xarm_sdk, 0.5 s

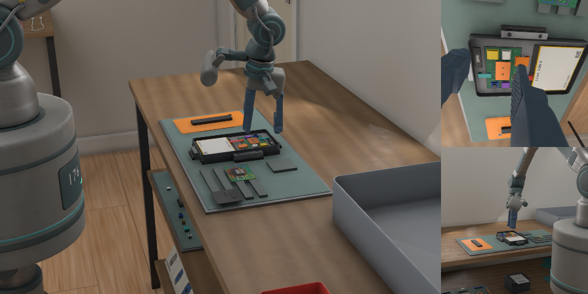R 524 263 76, -16 8 -98, -98 -9 16, 56. Base. Camera 574 -1356 706, -7 92 -39, 100 6 -4
arm.set_servo_cartesian([524.5, 262.7, 76.4, 171.0, 5.3, -85.3])
arm.set_gripper_position(528)
base.move(0.0, 0.0, 0.0)

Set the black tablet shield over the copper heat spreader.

arm.set_servo_cartesian([526.1, 258.8, 79.9, 172.1, 3.9, -87.8])
base.move(0.0, 0.1, 0.0)
